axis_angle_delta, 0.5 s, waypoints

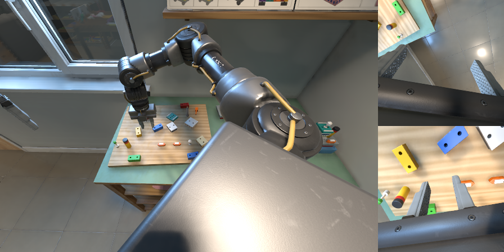R 540 -292 118, 0 1 -100, -70 -71 -1, 38. L 518 57 411, 0 0 -100, 0 100 0, 110. Base. Head -52 50. Camera 98 -60 662, 39 -50 -77, -79 -62 0

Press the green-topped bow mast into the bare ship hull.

right position: 9.6 15.0 -2.0; rotation: -0.95 -0.31 0.06 0.8
left position: 0.0 0.0 0.1
